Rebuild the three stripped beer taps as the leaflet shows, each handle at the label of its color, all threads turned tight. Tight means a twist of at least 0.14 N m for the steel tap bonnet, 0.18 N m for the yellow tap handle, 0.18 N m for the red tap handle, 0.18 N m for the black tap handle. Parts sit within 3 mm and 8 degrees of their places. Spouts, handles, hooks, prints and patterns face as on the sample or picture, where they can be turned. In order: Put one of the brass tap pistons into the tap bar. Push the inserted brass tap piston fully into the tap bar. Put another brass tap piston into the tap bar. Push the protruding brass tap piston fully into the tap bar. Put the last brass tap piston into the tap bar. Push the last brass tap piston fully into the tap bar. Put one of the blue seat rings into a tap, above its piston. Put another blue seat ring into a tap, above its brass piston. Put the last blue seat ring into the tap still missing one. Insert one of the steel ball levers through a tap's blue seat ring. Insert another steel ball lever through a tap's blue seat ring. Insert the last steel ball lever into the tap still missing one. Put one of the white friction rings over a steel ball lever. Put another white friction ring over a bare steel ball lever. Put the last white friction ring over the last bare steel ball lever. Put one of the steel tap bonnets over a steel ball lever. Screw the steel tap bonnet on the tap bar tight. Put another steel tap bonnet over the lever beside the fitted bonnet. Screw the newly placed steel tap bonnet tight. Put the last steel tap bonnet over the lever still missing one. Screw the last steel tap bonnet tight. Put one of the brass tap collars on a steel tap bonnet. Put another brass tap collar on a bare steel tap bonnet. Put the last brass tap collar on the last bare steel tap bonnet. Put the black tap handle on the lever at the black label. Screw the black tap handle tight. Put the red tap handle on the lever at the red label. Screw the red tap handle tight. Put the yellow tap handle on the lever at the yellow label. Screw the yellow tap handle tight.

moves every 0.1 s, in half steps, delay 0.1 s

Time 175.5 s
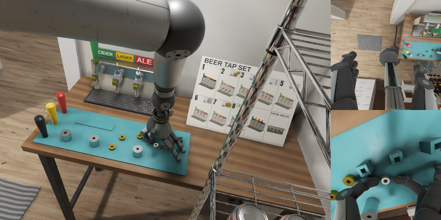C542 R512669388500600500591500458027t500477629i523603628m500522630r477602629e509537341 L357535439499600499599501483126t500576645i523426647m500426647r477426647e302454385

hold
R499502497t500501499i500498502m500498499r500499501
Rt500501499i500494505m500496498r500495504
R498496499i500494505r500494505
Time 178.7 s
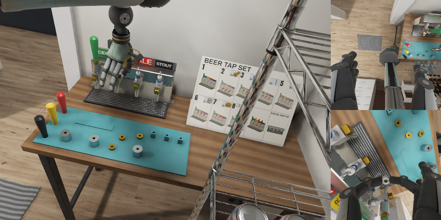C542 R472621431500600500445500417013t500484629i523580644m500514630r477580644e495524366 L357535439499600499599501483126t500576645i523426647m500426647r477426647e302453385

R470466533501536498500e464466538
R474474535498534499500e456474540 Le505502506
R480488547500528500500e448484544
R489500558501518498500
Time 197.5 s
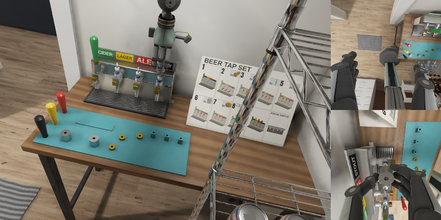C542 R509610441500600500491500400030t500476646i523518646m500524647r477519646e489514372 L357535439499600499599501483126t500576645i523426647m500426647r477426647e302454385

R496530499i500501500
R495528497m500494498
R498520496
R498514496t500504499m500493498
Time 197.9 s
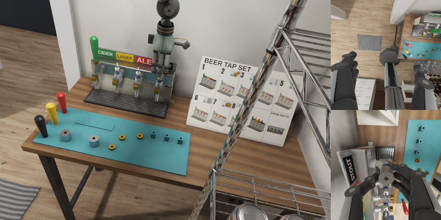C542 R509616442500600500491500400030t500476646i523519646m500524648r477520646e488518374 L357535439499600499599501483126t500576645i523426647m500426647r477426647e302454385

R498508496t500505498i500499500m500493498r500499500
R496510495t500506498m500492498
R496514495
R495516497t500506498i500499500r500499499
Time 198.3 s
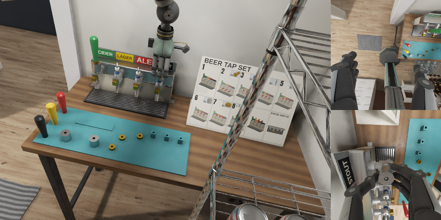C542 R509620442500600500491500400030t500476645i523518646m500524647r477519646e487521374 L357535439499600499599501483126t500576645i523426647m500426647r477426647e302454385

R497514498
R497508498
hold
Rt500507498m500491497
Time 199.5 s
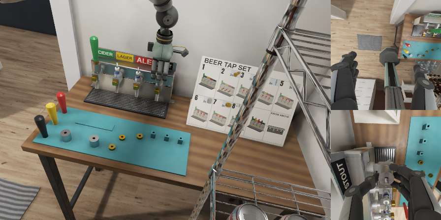C542 R509623442500600500486500401030t500477645i523516646m500524647r477517645e486523375 L357535439499600499599501483126t500576645i523426647m500426647r477426647e302454385

R499498497501550498500t500505498
R499496497501568498500
R499498497501588498500
R501498498501600498500t500507498i500499500m500490497r500499500
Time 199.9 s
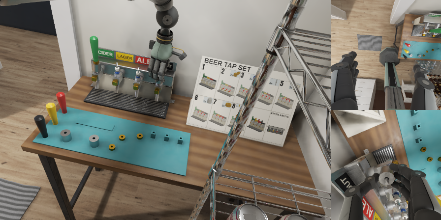C542 R509623442500600500448500415030t500477645i523517646m500525647r477518645e486525375 L357535439499600499599501483126t500576645i523426647m500426647r477426647e302454385

R502496497501604498500t500508498m500489497
R502496497501606498500i500498500m500487497
R501498496501606498500m500489497
R501498496501608498500t500504499i500500499e487508505
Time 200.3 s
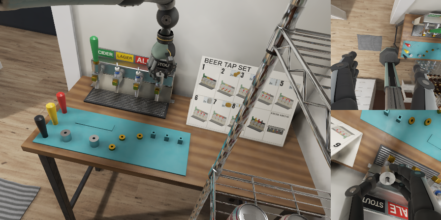C542 R510623442500600500401500486029t500479645i523516646m500526648r477517645e483530376 L356535439499600499599501483126t500576645i523426647m500426647r477426647e302454385

R499498494501608498500t500503499i500501500m500490497r500501500
R499496494501606498500t500502499i500502500m500490498e492504504
R499498494501608498500i500502501r500502501
R499498494501606498500e495500504
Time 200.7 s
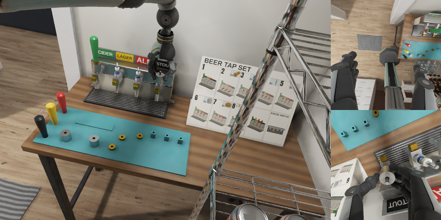C542 R510623441500600500416500554030t500478645i523517645m500526647r477518645e484530376 L356535439499600499599501483126t500576645i523426647m500426647r477426647e302454385

R500498493501608498500t500505499i500499500m500488497r500499500
R500496493501608498500m500488497e495500504
R498498492501606498500t500506498
R497498493501606498500m500490498e497500505
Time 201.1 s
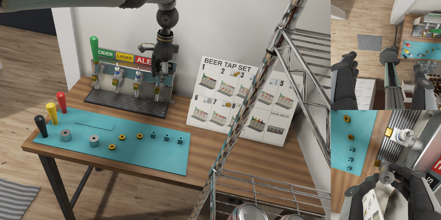C542 R510623441500600500490500600029t500477645i523516646m500524647r477517646e484530375 L356535439499600499599501483126t500576645i523426647m500426647r477426647e302454385

R497498493501608498500t500506499m500491498e495498507
R497498493501608498500t500505499i500501500r500501500e493500507
R496498495501606498500e490504508
R496498495500608500500t500505499e488504511
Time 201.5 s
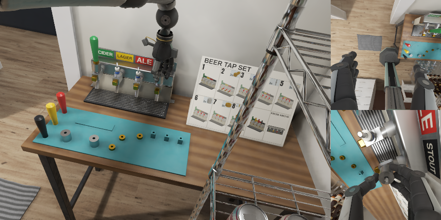C542 R509623441500600499565500576030t500477645i523517646m500524647r477518646e485530375 L357535439499600499599501483126t500576645i523426647m500426647r477426647e302453385

R498498496500608500500t500504499m500492498
R498498496501600498500
R496498495501564498500m500491497
Rt500506498
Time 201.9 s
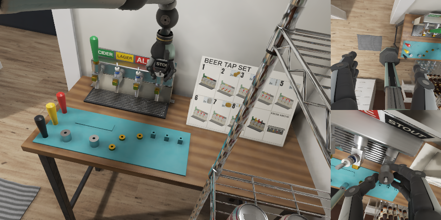C542 R509623441499600500598501519030t500476645i523517646m500524647r477518646e484531375 L357535439499600499599501483126t500576645i523426647m500426647r477426647e302454385

hold
Rt500507498m500492498
R496498495t500505499m500494499
Rt500502500m500498500
R498498496500498500500t500499500m500500499
R498498496500494500500i500501500m500500499r500501500
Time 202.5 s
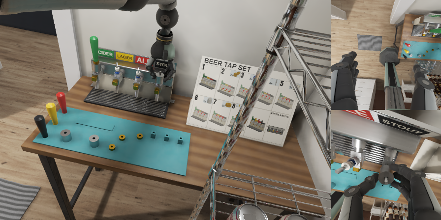C542 R509623441499600500598501518030t500476645i523517646m500524647r477518646e484531375 L357535439499600499599501483126t500576645i523426647m500426647r477426647e302454385

R496498495500490500500t500499500i500502500m500501500r500502500
R496498495500476500500t500499500i500502500r500502500
R498498496500458500500t500497500i500504500m500503500r500504500
R497496493500432500500t500494499i500508500m500505499r500508500
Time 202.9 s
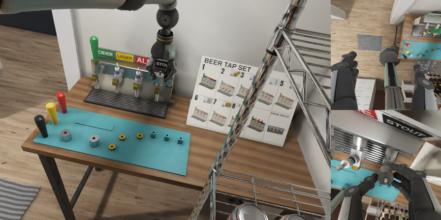C542 R509624441499600499595501532034t500474646i523519646m500525647r477520646e483531376 L357535439499600499599501483126t500576645i523426647m500426647r477426647e302454385

R497496493500410500500t500494499i500508500m500504499
R497496493500400500500t500497500i500506501m500502500r500506501e502484501
R496496495500396500500i500504501
R497498493500396500500t500501500
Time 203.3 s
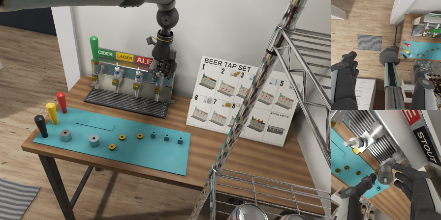C542 R509623441500600499562501579043t500469645i523526646m500529646r477527646e484529376 L357535439499600499599501483126t500576645i523426647m500426647r477426647e302454385

R498498496500398500500
R498496496499398502500
R498496496499396502500
R497496498500396500500
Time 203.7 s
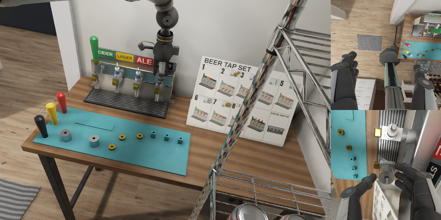C542 R510624441500600499489501599042t500469645i523528647m500529647r477528647e486525375 L357535439499600499599501483126t500576645i523426647m500426647r477426647e302454385

R498498496500396500500e494498505
R498498496499398502500
R498498496499400502500e489508509
R496496499500396500500e491510506
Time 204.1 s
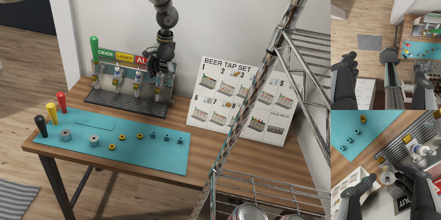C542 R510624441501600500422501563042t500469645i523528647m500529647r477528647e486523375 L357535439499600499599501483126t500576645i523426647m500426647r477426647e302454385

R497498498500396500500
R497498498500398500500e493502507
R495496497500396500500e494510505
R496498495499396502500
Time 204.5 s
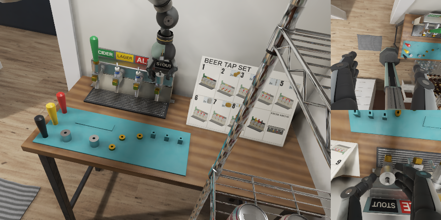C542 R510623442501600500400501490042t500469645i523528647m500529647r477528647e486523375 L357535439499600499599501483126t500576645i523426647m500426647r477426647e302454385

R496498495499398502500e488508507
R494496498500398500500
R496498495500396500500e493504503
R495496497500396500500e492508504
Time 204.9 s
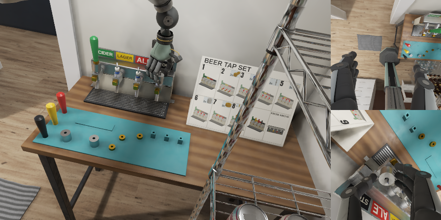C542 R509624442500600500436500423042t500469645i523528647m500529647r477528647e486523375 L357535439499600499599501483126t500576645i523426647m500426647r477426647e302454385

R496498495499398502500
R495496497499398502500e486508510
R495496497500396500500
R497498493500398500500e494506505
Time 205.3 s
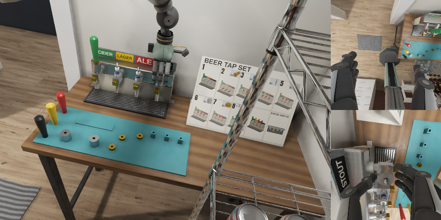C542 R509623442500600500509500400042t500469645i523528647m500529647r477528647e486523375 L357535439499600499599501483126t500576645i523426647m500426647r477426647e302454385

R496496495502396501500e494508505
R496498495499396502500
R497498493500404500500
R498496496500440500500
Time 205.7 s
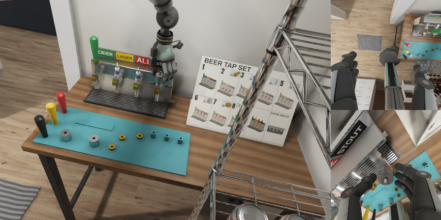C542 R509624441499600500582500442042t500469645i523528647m500529647r477528647e486521375 L357535439499600499599501483126t500576645i523426647m500426647r477426647e301453385

R499496494500478500500
hold
hold
R497498498500502500500t500502500i500498500m500498500r500498500
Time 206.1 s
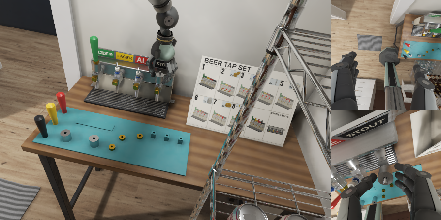C542 R509623441499600500591500458042t500469645i523528647m500529647r477528647e486521375 L357535439499600499599501483126t500576645i523426647m500426647r477426647e301453385

Rt500505500i500495500m500494500r500495500
R495496497500502500500t500509500i500495500r500495500
R495496497500504500500t500505500i500495500m500495500r500495500
R495496497500508500500t500505500i500495500m500495500r500495500
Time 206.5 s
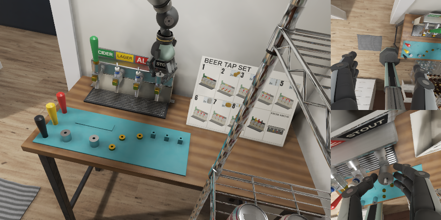C542 R509623441499600500590501457033t500474645i523524647m500525647r477524647e486521375 L357535439499600499599501483126t500576645i523426647m500426647r477426647e301453385

R498498496500516500500t500501500i500499500m500499500r500499500
R497498498501532498500t500508498i500497499m500495499r500497499
R497498498501550498500t500515495i500494498m500491497r500494498
R497498498500572500500t500520492i500492497m500488496r500492497
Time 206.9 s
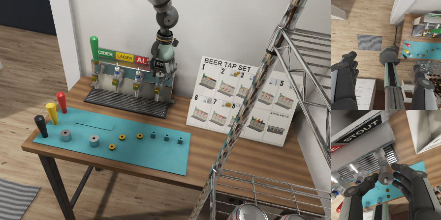C542 R509623442499600500583500445032t500476645i523521647m500525647r477521647e486521375 L357535439499600499599501483126t500576645i523426647m500426647r477426647e301453385

R499498497500592500500t500518493m500487496
R501496498501600498500t500518494i500495499m500484496r500495499
R502496497501602498500t500516494m500482495
R502496494501602498500i500497500r500497500
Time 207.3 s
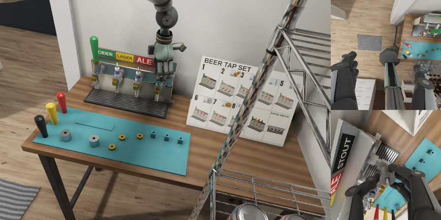C542 R509624443499600500525500403029t500480644i523513644m500527647r477513644e484526376 L356536439499600499599501483126t500576645i523426647m500426647r477426647e301453385

R502496494501602498500m500480495
R502496494501602498500t500513495i500499500m500482495r500500501
R500496493501602498500t500512496i500501500m500486497
R500496493501600498500t500510496r500502500e487510508
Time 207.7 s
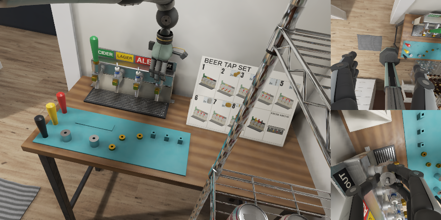C542 R509624442500600500459500409029t500480644i523512644m500527647r477512644e483529376 L357535439499600499599501483126t500576645i523426647m500426647r477426647e301453385

R500496493501600498500t500509497m500487497
R500496493501602498500t500508497i500502500r500502500e490502508
R497498493501602498500m500485496
R497496493501602498500m500483496e492502504
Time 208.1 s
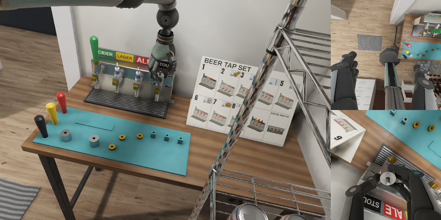C542 R510624442500600500407500463030t500480644i523513644m500527648r477513644e483530376 L357535439499600499599501483126t500576645i523426647m500426647r477426647e301453385

R497496493501600498500t500509497i500499500
R497498493501602498500t500510496m500483495e493500503
R497498493501604498500t500511496m500482495r500499500
R497496493501602498500e493500503
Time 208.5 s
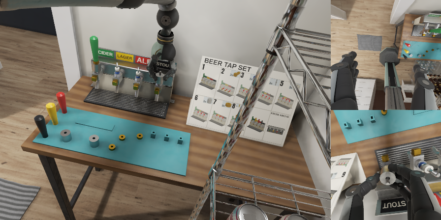C542 R510624441500600500412501547029t500480644i523514644m500527647r477514645e483530376 L357535439499600499599501483126t500576645i523426647m500426647r477426647e302453385

R497498493501602498500
R496498495501600498500e494500505
R496498495501602498500
R496496495501602498500e493502507
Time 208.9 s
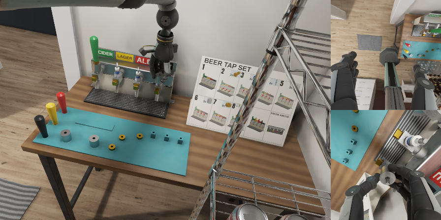C542 R510624441500600499460501592029t500480644i523513644m500527647r477513645e484530375 L356535439499600499599501483126t500576645i523426647m500426647r477426647e302453385

R496498495501604498500e493500507
R498498496501602498500t500510497m500484496r500501500e492500509
R498496496500602500500i500501501
R497496498500602500500m500485496e484502509
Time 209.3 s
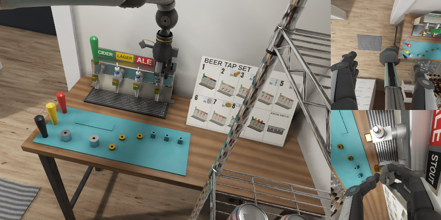C542 R509624441500600499535500594029t500479645i523513644m500526647r477513645e485529375 L356535439499600499599501483126t500576645i523426647m500426647r477426647e302453385

R497498498501602498500m500486496
R497498498501600498500
R497498498501594498500t500510497m500487497
R498498496501560498500m500488497
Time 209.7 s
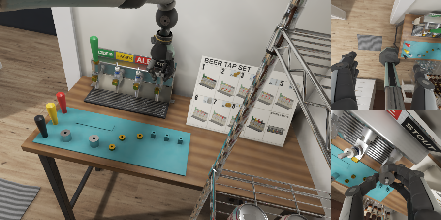C542 R509624441499600499590501543029t500478645i523514645m500525647r477514645e484531376 L356535439499600499599501483126t500576645i523426647m500426647r477426647e302453385

Ri500501500r500501501
hold
R499498494500500500500t500509497
hold
